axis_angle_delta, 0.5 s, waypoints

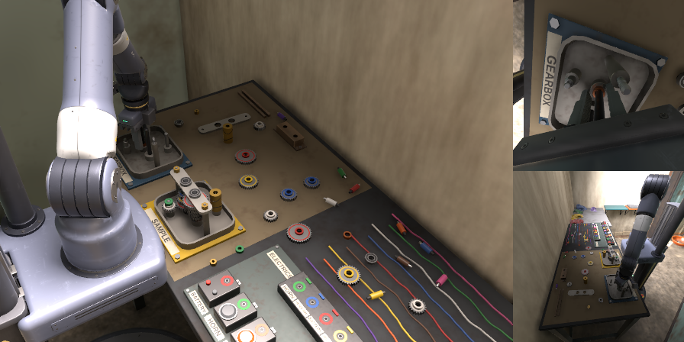R 292 367 38, 0 0 -100, 82 58 0, 28. Base. Camera -48 -752 939, 40 63 -67, 85 -53 1

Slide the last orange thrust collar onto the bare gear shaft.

position: 0.1 0.0 7.5; gripper: 2.8
base: 0.0 0.0 0.0
